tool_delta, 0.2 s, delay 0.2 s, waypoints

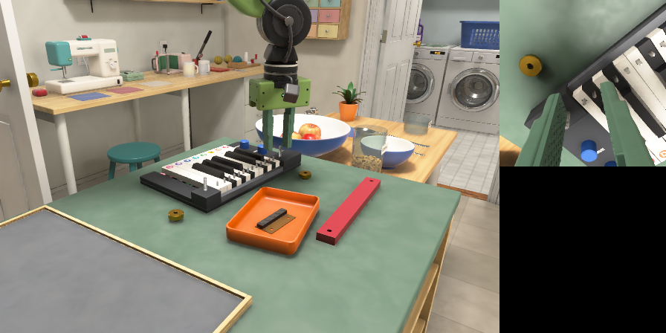R 59 252 727, 0 100 0, -91 0 -42, 32. Camera 1158, 0 37 93, 100 -1 0

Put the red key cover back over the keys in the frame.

R586459504500500564510
